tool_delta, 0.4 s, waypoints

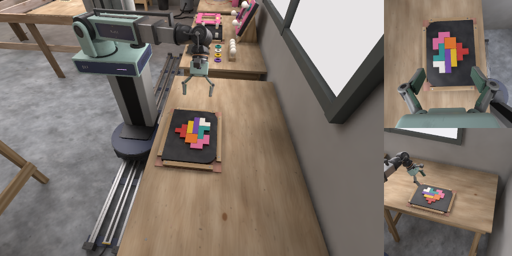R 23 470 610, -7 83 -55, -99 0 11, 96. Camera 642, 0 74 67, 100 0 0

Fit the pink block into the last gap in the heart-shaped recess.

done
